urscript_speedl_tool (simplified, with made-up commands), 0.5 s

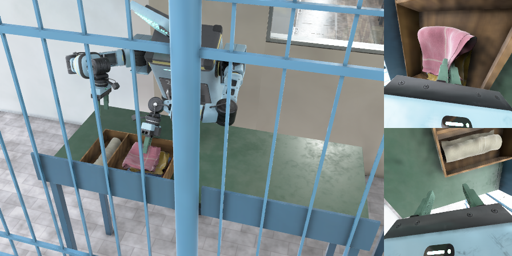R -410 1002 1569, -5 98 -17, -27 -18 -95, 69. L -204 1118 1412, -23 79 -56, 29 61 74, 4. Base. Camera 1170, 0 58 82, 100 0 0

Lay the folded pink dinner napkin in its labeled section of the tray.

right: speedl(in_tool([0.000, 0.000, 0.000, 0.00, 0.00, 0.00]), a=5)
right: rq_move(96)
left: speedl(in_tool([-0.007, 0.001, 0.000, 0.00, 0.00, 0.00]), a=5)
left: rq_move(244)
set_base([0.000, 0.000, 0.000])
